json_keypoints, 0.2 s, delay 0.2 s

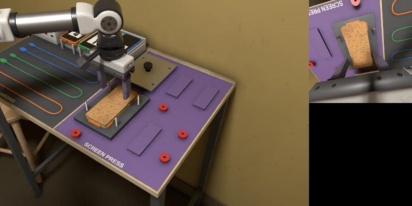R 716 27 924, 1 1 -100, 7 100 1, 71. Base. Camera 217 -361 1471, 64 33 -69, 48 -88 3
{"arm": {"points": [714.9, 26.1, 1044.0, 712.6, -18.6, 923.7, 718.7, 72.2, 924.3]}, "base": [0.0, 0.0, 0.000]}

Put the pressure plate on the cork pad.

{"arm": {"points": [803.4, 27.3, 1050.7, 802.1, -4.9, 930.5, 806.5, 61.1, 930.9]}, "base": [0.2, 0.0, 0.000]}
